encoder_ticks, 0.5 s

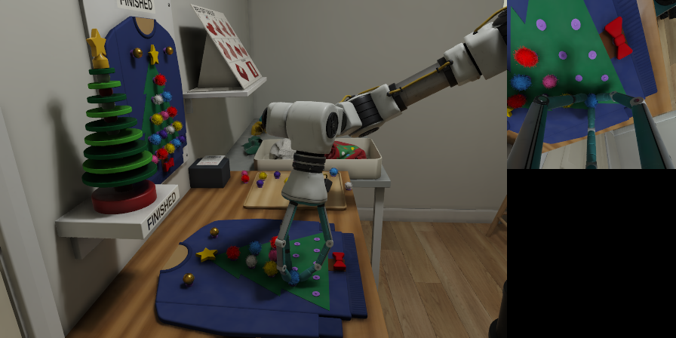R joints 59 16 -67 90 -123 86 124, 512 115 857, 14 23 -96, -51 85 13, 21, tips 0 -17 198, 14 9 198, -15 9 198. Torso joints 386. Base. Camera 466 717 1281, 17 -93 -32, -98 -16 -6
2718,2234,1291,3072,649,3027,3457,21,0,-17,198,14,9,198,-15,9,198,386,0,0,2048

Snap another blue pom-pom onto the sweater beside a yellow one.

2725,2231,1292,3075,654,3040,3464,6,0,-1,193,-6,-3,191,7,-4,190,386,0,0,2048
